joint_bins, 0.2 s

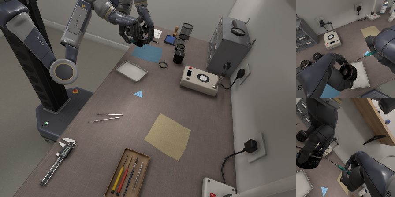R joints 4 52 -61 114 -10 -103 40, 495 -1 224, 49 -14 -86, 86 21 46, 0, tips 20 36 107, 19 54 108, 7 46 63, -10 43 56, -22 42 51. L joints 38 63 -55 105 60 -99 56, 476 109 187, -23 -35 -91, -97 1 24, 55, tips 15 -14 125, 25 -83 125, 5 -84 125, -10 -43 55, -22 -42 51. Torso joints 535. Camera 685 -605 596, -8 65 -75, 94 30 16

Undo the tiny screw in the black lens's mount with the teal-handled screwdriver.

134 126 134 131 141 138 122 2 128 128 128 128 128 128 128 128 128 128 128 128 128 128 128 128 128 128 128 128 128 128 105 128 128 128 128 128 128 128 128 128 128 128 128 128 128 128 128
